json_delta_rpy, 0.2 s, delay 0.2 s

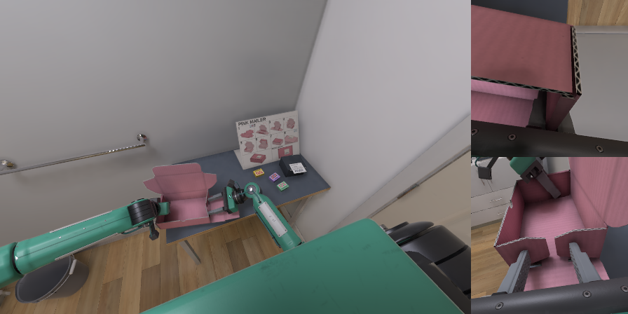R 491 -33 882, 18 91 -39, 98 -19 0, 55. L 560 177 871, 50 -8 -86, 19 98 2, 9. Base. Camera 131 -26 1557, 66 -23 -72, -33 -94 0

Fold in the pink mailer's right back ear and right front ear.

{"right": {"position": {"x": 0.7, "y": 5.6, "z": 0.3}, "rotation": {"roll": -0.1, "pitch": 0.0, "yaw": -0.2}, "grip": 0.86}, "left": {"position": {"x": 0.1, "y": 0.4, "z": -0.2}, "grip": 0.00}}
